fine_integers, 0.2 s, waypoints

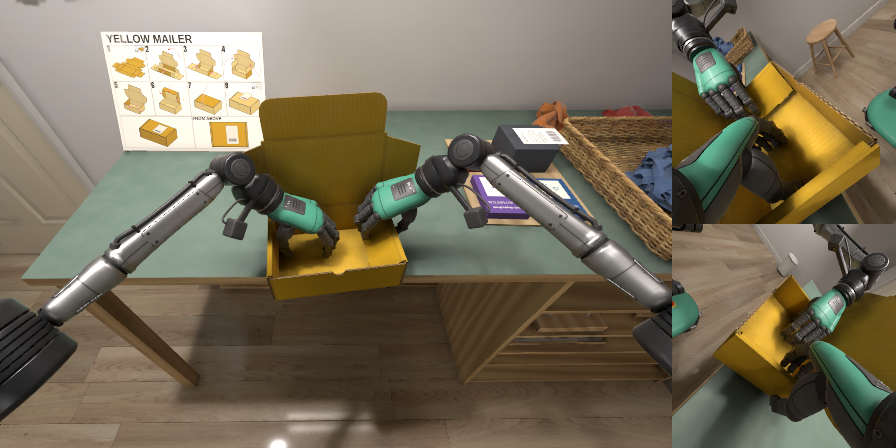R 531 -98 862, 20 4 -98, -13 99 1, 46, tips 15 22 124, 21 84 126, 4 82 125, -13 75 121, -28 70 109. L 498 58 837, 2 0 -100, -2 100 0, 60, tips 15 -9 124, 21 -83 125, 4 -84 125, -13 -85 121, -27 -87 109. Base. Head 0 41. Camera 125 0 1319, 68 0 -73, 0 -100 0
53051,-9823,86218,-1889,29348,403,4586,1517,2215,12431,2130,8401,12554,399,8199,12508,-1282,7496,12118,-2792,6994,10931,49825,5763,83712,-315,31236,-62,5976,1511,-906,12427,2083,-8317,12515,411,-8446,12503,-1263,-8494,12139,-2719,-8655,10911,0,0,0,4,7213

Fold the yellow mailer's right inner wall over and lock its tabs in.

53240,-10440,85080,-1886,29263,395,4150,1524,2675,12434,2055,8410,12484,403,8191,12513,-1265,7505,12126,-2708,6607,10935,49751,5915,82753,-296,31300,-88,5907,1525,-1058,12474,2095,-8282,12533,412,-8481,12520,-1265,-8533,12139,-2760,-8692,10917,58,-33,3,3,7207
